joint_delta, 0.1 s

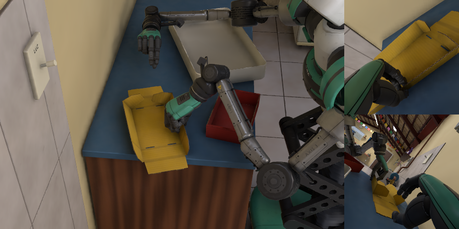R joints 68 43 -43 50 143 -91 -93, 593 -232 69, 3 74 -67, 1 67 74, 36, tips 15 21 124, 24 72 125, 6 73 126, -10 40 66, -21 39 59. L joints 54 19 -48 115 13 -105 58, 521 40 21, -1 0 -100, -99 -13 1, 0, tips 15 -38 124, 23 -50 124, 5 -49 123, -10 -42 56, -22 -42 51. Torso joints 147. Base. Camera 554 1113 981, -1 -76 -65, -100 2 -1

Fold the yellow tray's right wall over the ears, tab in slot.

R509485506477511479505499t500500500i500500500m500500500r500500500l500500500 L485512520518514512504500t502477491i498507497m500508496r500500500l500500500 B500500500
